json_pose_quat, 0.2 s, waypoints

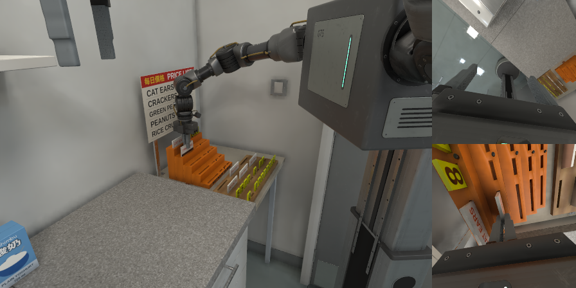R 522 -534 968, 0 0 -100, -87 49 0, 5. L 563 220 1422, 0 0 -100, 0 -100 0, 110. Base. Camera 405 584 1435, -2 -92 -38, -100 3 -2
{"right": {"position": [0.522, -0.534, 0.968], "rotation": [0.002, -0.507, 0.862, -0.001], "gripper": 0.005}, "left": {"position": [0.563, 0.220, 1.422], "rotation": [0.000, -1.000, 0.000, 0.000], "gripper": 0.110}, "base": [0.000, 0.000, 0.000]}

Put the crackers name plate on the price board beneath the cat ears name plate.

{"right": {"position": [0.522, -0.534, 0.960], "gripper": 0.000}}
